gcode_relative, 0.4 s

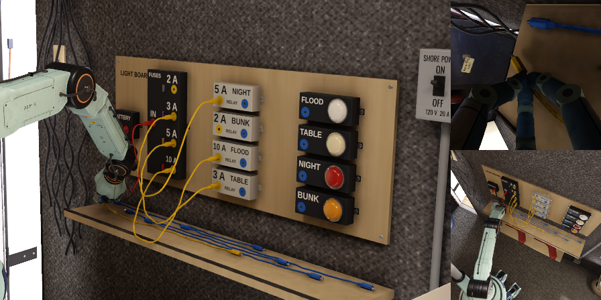R 512 565 38, 11 78 -62, -8 -62 -78, 0, tips 0 -6 149, 7 4 149, -8 4 150. Base. Camera -320 -1475 583, 52 84 -18, 85 -52 2

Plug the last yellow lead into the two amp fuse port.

G91 G1 X-0.2 Y-2.9 Z7.8
M100 (thumb) 0.0 2.1 -1.2
M100 (index) -2.5 -2.1 -1.6
M100 (middle) 2.3 -1.6 -1.7
